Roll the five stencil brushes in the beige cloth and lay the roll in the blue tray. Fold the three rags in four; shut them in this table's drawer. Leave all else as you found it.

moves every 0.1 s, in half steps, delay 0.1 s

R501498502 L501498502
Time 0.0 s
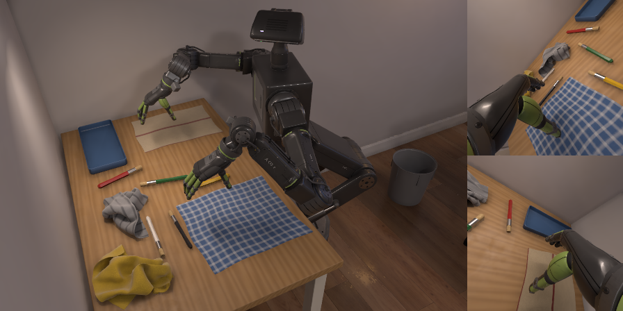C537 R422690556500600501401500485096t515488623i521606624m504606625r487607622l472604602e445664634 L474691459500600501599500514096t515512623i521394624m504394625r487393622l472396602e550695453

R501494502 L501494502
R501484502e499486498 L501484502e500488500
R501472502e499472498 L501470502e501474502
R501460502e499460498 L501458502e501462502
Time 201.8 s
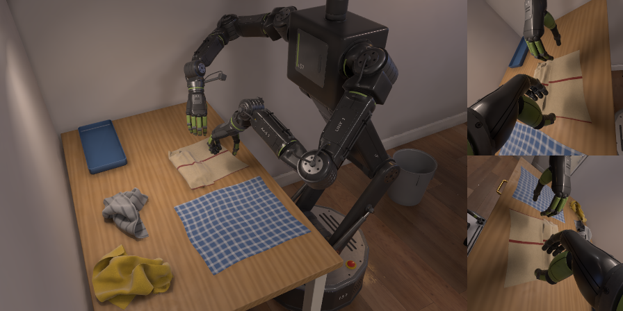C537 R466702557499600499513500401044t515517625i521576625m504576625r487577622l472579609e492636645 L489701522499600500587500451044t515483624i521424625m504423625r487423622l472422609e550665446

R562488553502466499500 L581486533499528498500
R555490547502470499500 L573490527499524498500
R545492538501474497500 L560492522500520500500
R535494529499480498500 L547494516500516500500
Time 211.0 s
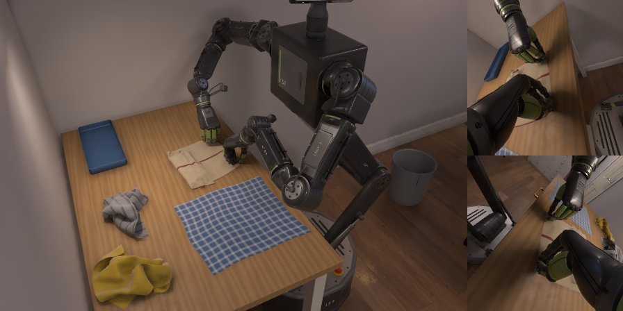C537 R473721564501600499541499409000t515532623i521545624m504546624r487547621l473549609e485641647 L496721532499600500575501434004t514462625i521433625m504453626r487453622l472451609e540685444

Rm501492496 Lt501492499
Rt505531486m500491495 Lt501492499
R501504497i497484492 Lt501491498i499502500m500502499r500495500l500497500
Rt505531486 Lt502480492i499509498m500506497r500496500l500496500
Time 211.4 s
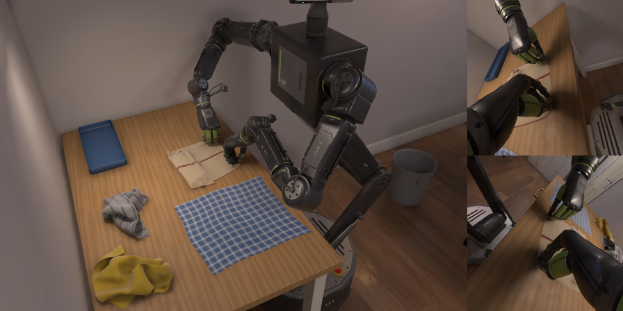C537 R473721563501600498541498409000t514535623i521546624m506547625r487547621l473549609e485641647 L496721532499600500575501434002t514460626i521433625m504453626r487453622l472450609e540685444

Lt504468485i499515496m501509495
Lt505466481i500516495m501510494l500499500
L501504497502500499500t502477486
R501502497m499491495 L503502497t502479487i499512496
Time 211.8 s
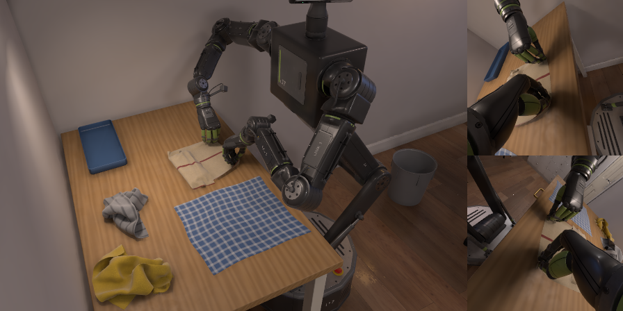C537 R473721563501600498541498409000t514536623i521546624m506547625r487547621l473549609e485641647 L496721532498600501575502434000t517445621i521439624m505457623r487449622l472447609e540685444

R499498498 L503498497
R499492498 L501492497m500504498
R499484498 L499486498
R500480496 L501480497
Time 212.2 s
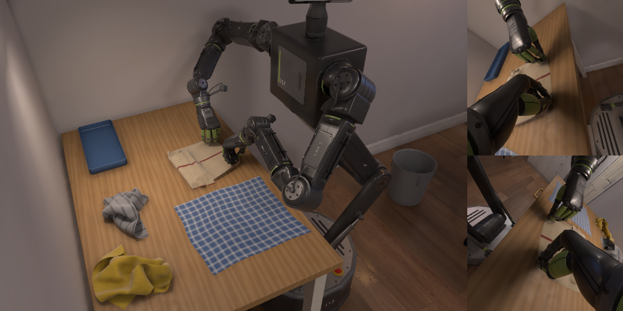C537 R473719563501600498541498409000t514536623i521546624m506547625r487547621l473549609e486640648 L496720532499600501575501434000t515443619i521437625m504460622r487449622l472447609e540685443

R501478497 L501478497
R501480497 L499480496m500501499
R501484497 L499484498m500499500
R501488497 L501488497m500497500
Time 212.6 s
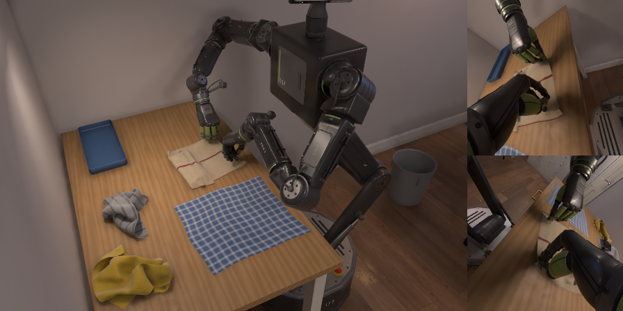C537 R473716563501600498541498409000t514536623i521546624m506547625r487547621l473549609e486639648 L495716531499600501575502434000t515443619i521437625m505461621r487449622l472447609e539684443

Lt504483489
R502496499
hold
hold
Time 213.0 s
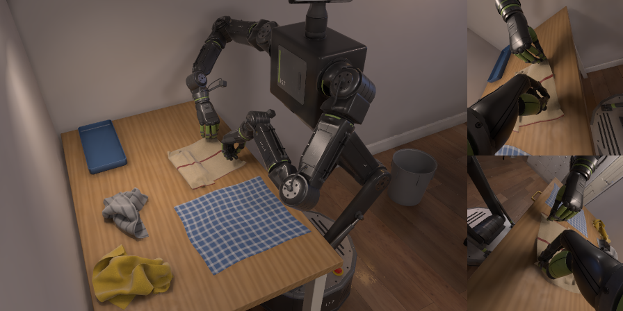C537 R473715563501600498541498409000t514536623i521546624m506547625r487547621l473549609e486639648 L495715531499600501575502434000t516442619i521436625m505458621r487449622l472447609e538683443

hold
hold
Lt503487492i500513495m500498500r500498500l500498500
Lt501506500i500503498m499489502r499489501l498490501
Lt500527505i500492500m498471504r500478500l500483501
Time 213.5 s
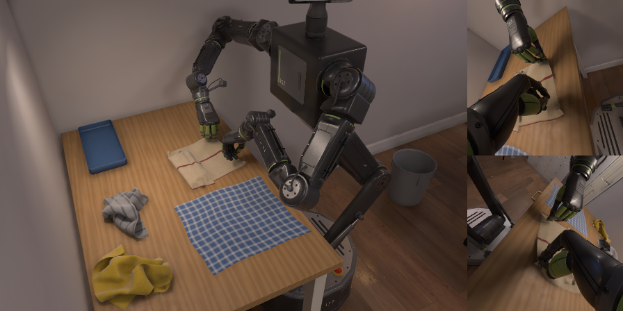C537 R473715563501600498541498409000t514536623i521546624m506547625r487547621l473549609e486639648 L495716531499600501575501434000t516443619i522436625m505457621r487446622l472445610e539683443

Lt499540506i500487501m498466505r500476500l499478500
Li500487501m499474503l501483499
Lt499521502m501488501l501489499
hold
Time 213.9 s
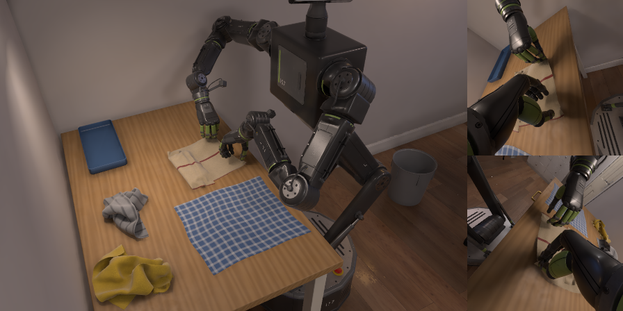C537 R473715563501600498541498409000t514536623i521546624m506547625r487547621l473549609e486639648 L495716531499600501575501434039t515479625i521424625m503424625r487423622l471424610e539683443

Lt500503500m501499500
hold
Ll500499500
hold
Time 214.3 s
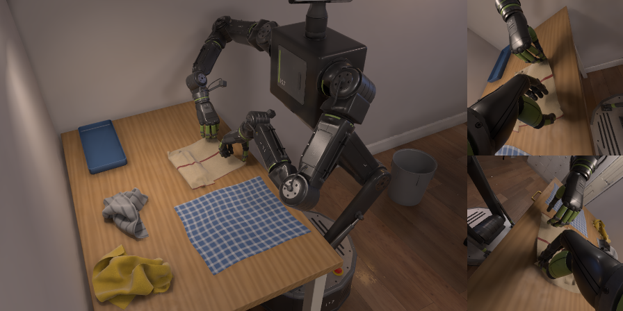C537 R473715563501600498541498409000t514536623i521546624m506547625r487547621l473549609e486639648 L495716531499600501575501434045t515483625i521423625m504423625r487422622l472421609e539683443

L502500499
L504500500
L504502500
hold
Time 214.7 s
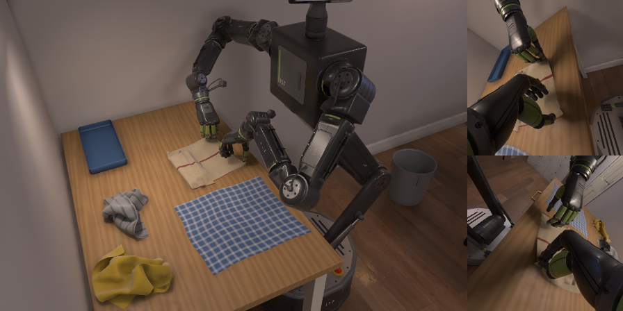C537 R473715563501600498541498409000t514536623i521546624m506547625r487547621l473549609e486639648 L496716532499600501575501434045t515483625i521423625m504423625r487422622l472420609e539683443

L504500499
L504500499
L504502499
hold
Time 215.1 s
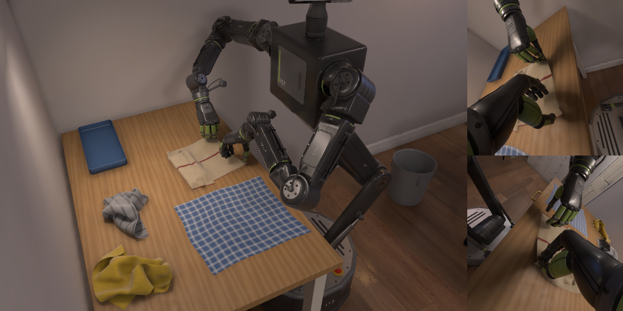C537 R473715563501600498541498409000t514536623i521546624m506547625r487547621l473549609e486639648 L496716531499600501575502434045t515483625i521423625m504423625r487422622l472420609e539684443

L504500499498498501500
L504500499
L502500499
hold
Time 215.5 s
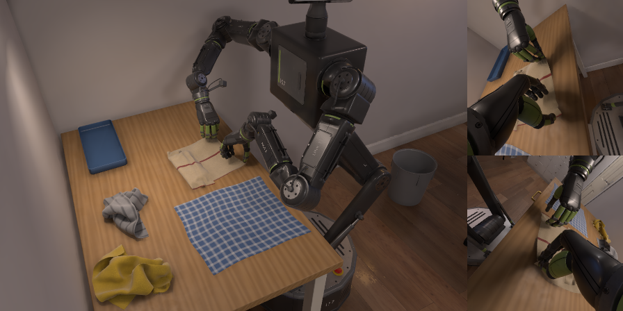C537 R473715563501600498541498409000t514536623i521546624m506547625r487547621l473549609e486639648 L496717531499600500576501435045t515483625i521423625m504423625r487422622l472420609e539684444

L502500499
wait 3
L499500503502502499500
L497504508
L494506511500502500500
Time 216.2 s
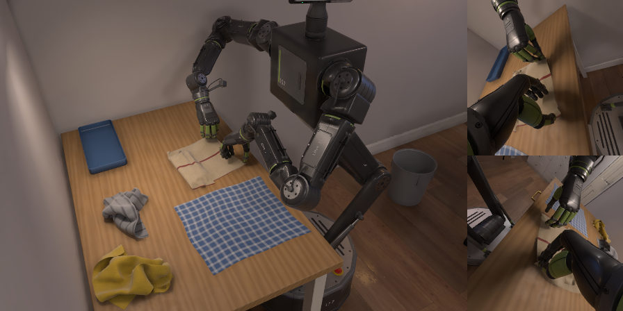C537 R473715563501600498541498409000t514536623i521546624m506547625r487547621l473549609e486639648 L496717532499600501575501434045t515483625i521423625m504423625r487422622l472420609e539684444

L495506510500504500500
L497506508
L501506502
L502506499
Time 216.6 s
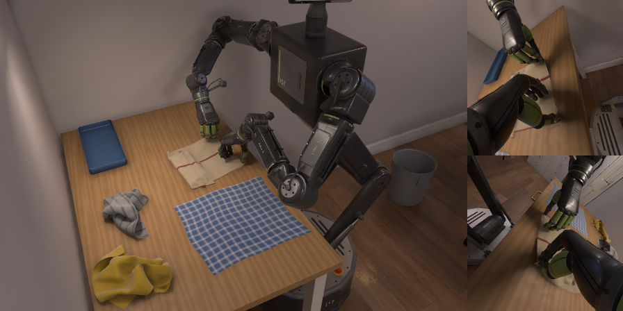C537 R473715563501600498541498409000t514536623i521546624m506547625r487547621l473549609e486639648 L495719534499600501574501433045t515483625i521423625m504423625r487422622l472420609e538685445

L502506499
hold
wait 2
L502500499
L502504499
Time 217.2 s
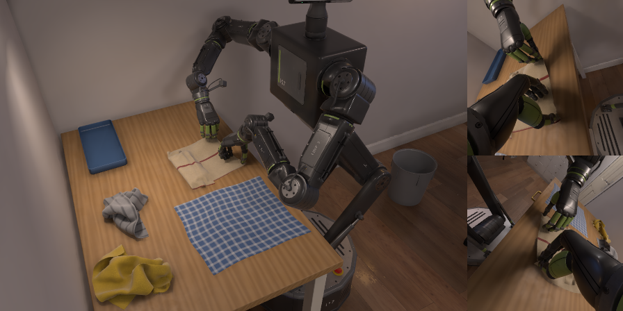C537 R473715563501600498541498409000t514536623i521546624m506547625r487547621l473549609e486639648 L495720534499600501574501433045t515483625i521423625m504423625r487422622l472420609e539685446

L501508497
L501508497
L503510497
hold
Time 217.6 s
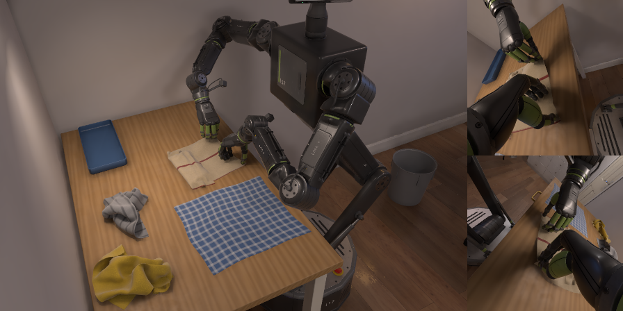C537 R473715563501600498541498409000t514536623i521546624m506547625r487547621l473549609e486639648 L495721534499600501574501433046t515484625i521423625m504423625r487422622l472420609e539685446

hold
L501508497
hold
hold
L503506497
hold
L503508497
hold
Lt500500499
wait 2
Lt500496500i500504500m500505500r500506499l500504500
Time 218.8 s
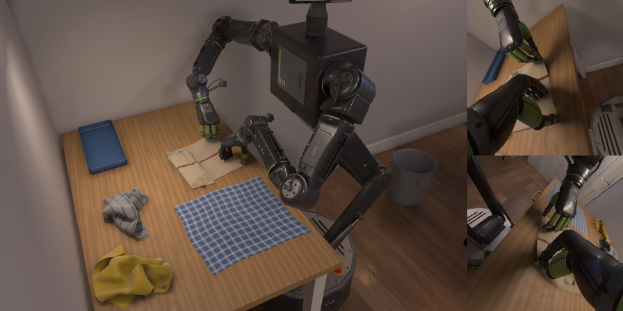C537 R473715563501600498541498409000t514536623i521546624m506547625r487547621l473549609e486639648 L495721534499600501574501433046t515484624i521423625m504423625r487422622l472420609e539685446

hold
L501508497t500496501r500506500l500504500
L500508500i500504500m500505500r500505500l500504500
Lt500495500i500504500r500505500l500504500
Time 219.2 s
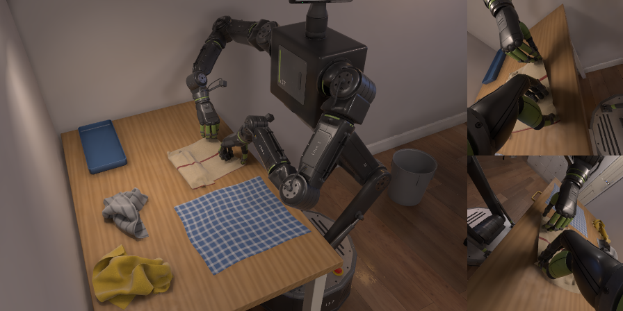C537 R473715563501600498541498409000t514536623i521546624m506547625r487547621l473549609e486639648 L495721534499600501574501433042t515484624i521426625m504427625r487429622l472424609e539685446

L500508500t500499500i500504500m500505500r500505500l500504500
L497508499i500504500m500505500r500505500l500505500
L497508499i500504500r500505500l500505500
L498508501i500504500m500505500r500505500l500505500
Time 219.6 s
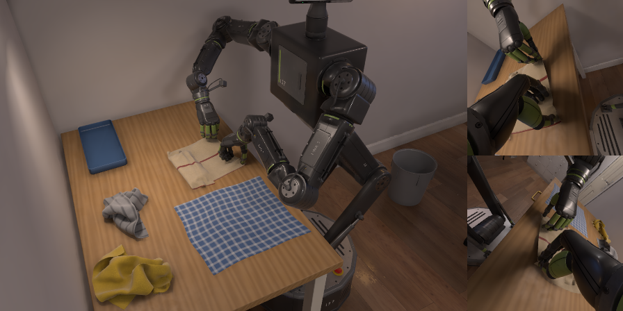C537 R473715563501600498541498409000t514536623i521546624m506547625r487547621l473549609e486639648 L494721535499600501574501433038t514486624i521430625m504434625r487436622l472431609e538685446

Li500504500m500505500r500505500l501506500
L499508498i500504500r500505500l501506500
L499508498i500505500m500505500r500505500l500506500
L500508500m500505500r500505500l500506500
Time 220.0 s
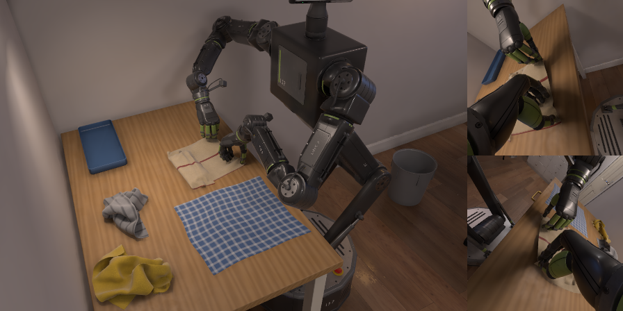C537 R473715563501600498541498409000t514536623i521546624m506547625r487547621l473549609e486639648 L493721535499600501574501433034t514486624i521433625m504439625r487442622l473438610e538685447

L500508500i500505500m500505500r500505500l500506500
L500508500i500506500m500505500r500505500l500506500
L499508498t501498500m500505500r500505500l500506500
L499508498i500506500m500505500r500505500l500506500
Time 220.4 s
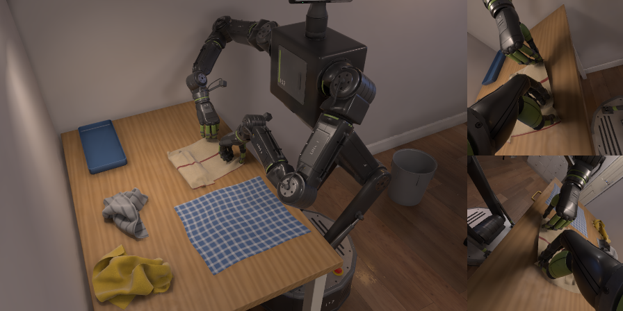C537 R473715563501600498541498409000t514536623i521546624m506547625r487547621l473549609e486639648 L493721536499600501574502433029t514485624i521437626m504444625r487447622l472444610e538685447

L502508499i499507500m500505500r500506500l500506500
L502508499i499507499m500505500
L501508497m500505500
L501510497t500490499i500505498m500501499r501500500
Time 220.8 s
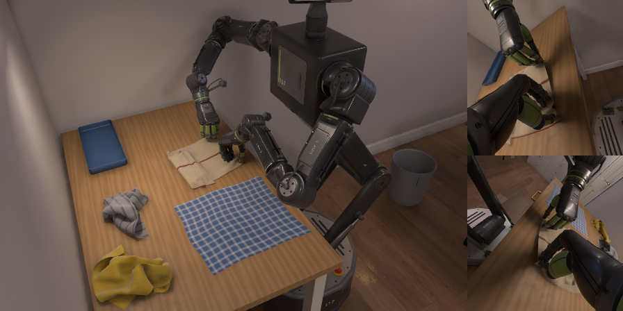C537 R473715563501600498541498409000t514536623i521546624m506547625r487547621l473549609e486639648 L492721537499600502574502433022t515484624i521443626m504451625r487453622l472451610e537685448

L501508497t501485499i500507498m500501499
L501508497t501482498i500508498m500501499
L499508498m500502499
L500508500t500491498i499508498m500504499
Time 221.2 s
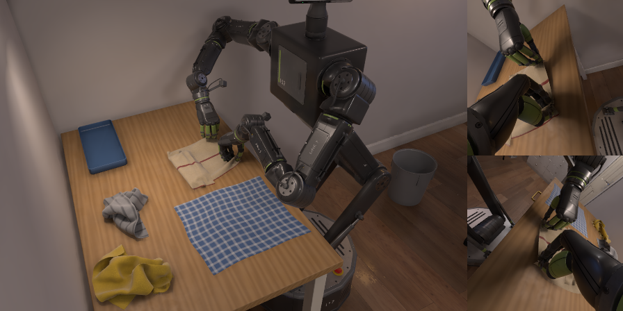C537 R473715563501600498541498409000t514536623i521546624m506547625r487547621l473549609e486639648 L492721537499600502574502433005t516470623i521447625m504452624r488453622l472451610e537685448

L501508497t500495499
L501508497i499506499
Lt500496500i500506499
L502510495
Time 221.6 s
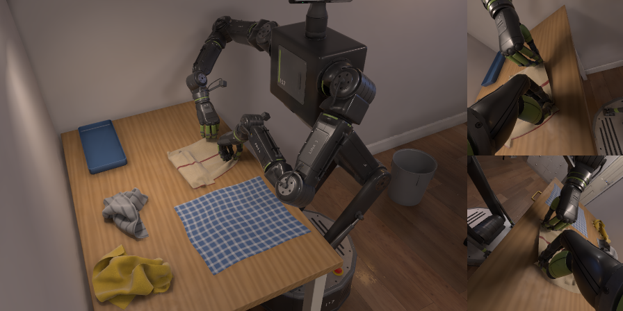C537 R473715563501600498541498409000t514536623i521546624m506547625r487547621l473549609e486639648 L491721538499600502574502433000t516466623i520451625m504455624r488453622l472451610e536686449

Lt500495499i500505498
Lt500494499i500506498
L505508496
Li499506498
Lt500494498
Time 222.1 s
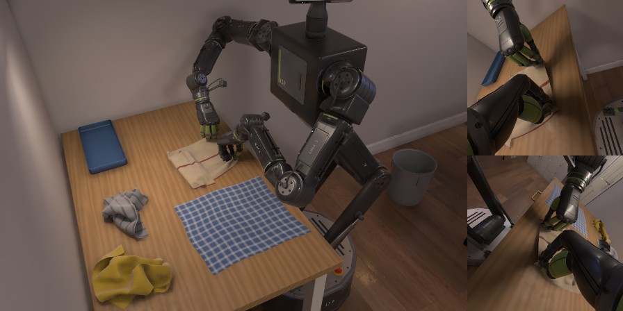C537 R473715563501600498541498409000t514536623i521546624m506547625r487547621l473549609e486639648 L491721537499600501574502433000t516465623i522452625m504455624r488453622l472451610e536686449

Li499507497
hold
hold
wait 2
Li498505498
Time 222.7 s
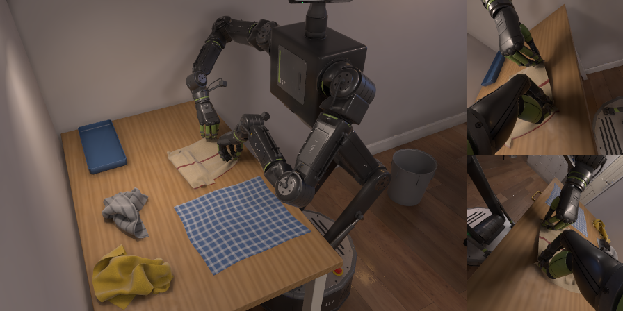C537 R473715563501600498541498409000t514536623i521546624m506547625r487547621l473549609e486639648 L491721537499600501574502433000t516465623i522453624m504455624r488453622l472451610e536686449

Rt504529487i498484492m499491495 L503506497t500492498i498506498m501502500
R499494496502500499500t504525490i498486493m499492496 L502496495501500497500t501487496i498509496m501503499
R498488494504500499500t504522491i498487494 L500482494500500496500t501486496
R495484493506500498500t503520493i498488495m500493497 L493464494502500495500m500504498
R493482494507500495500t503519493i498489495m500493497 L492456495502500493500
R490478491506500493500t503518494i497491496 L491458493503500492500
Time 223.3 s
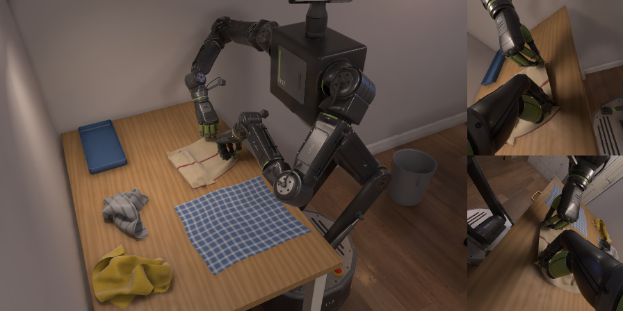C537 R472713562503600501541500409000t514536623i523544624m505548626r487547621l473549609e484639647 L490717537502600502574500433000t516464623i521451625m504454625r488453622l472451610e533683448

R489476489504500494500i496493497 L489460489503500492500
R489474487504500494500t503517494m500494497 L486462486504500494500
R487472488504500494500 L484464487504500494500
R484470487504500494500m501494497 L481466484503500492500
